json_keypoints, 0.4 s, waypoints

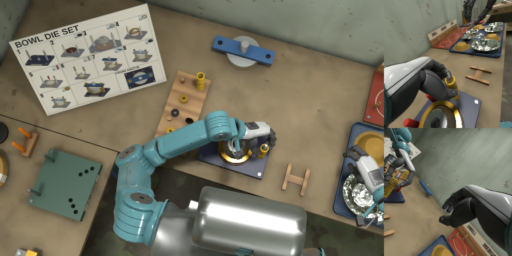R 411 -256 193, 40 31 -86, 71 48 51, 19, tips 15 30 125, 23 64 125, 6 64 125. L 397 -17 100, -27 -36 -89, -79 62 -1, 25, tips 15 -26 125, 24 -67 125, 7 -66 125. Base. Camera 18 75 1489, 26 9 -96, 30 -95 -1
{"right": {"points": [362.7, -293.4, 296.1, 397.1, -265.8, 182.8, 424.9, -247.0, 202.5], "thumb": [14.6, 29.8, 124.9], "index": [23.5, 63.5, 125.2], "middle": [6.3, 63.8, 125.0]}, "left": {"points": [429.4, 26.1, 207.1, 379.2, -2.8, 99.7, 414.6, -30.5, 100.0], "thumb": [15.2, -26.4, 125.0], "index": [24.2, -67.1, 124.9], "middle": [6.9, -65.7, 125.3]}, "base": [0.0, 0.0, 0.000]}

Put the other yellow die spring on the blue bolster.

{"right": {"points": [362.7, -293.4, 296.1, 396.9, -266.0, 182.6, 425.1, -246.9, 202.6], "thumb": [14.7, 29.8, 124.9], "index": [23.5, 63.6, 125.2], "middle": [6.3, 63.2, 125.0]}, "left": {"points": [429.4, 26.1, 207.1, 373.5, 1.6, 99.6, 420.2, -34.9, 99.9], "thumb": [15.2, -19.4, 124.0], "index": [24.2, -73.1, 124.9], "middle": [6.9, -73.1, 125.2]}, "base": [-0.1, 0.0, 0.000]}
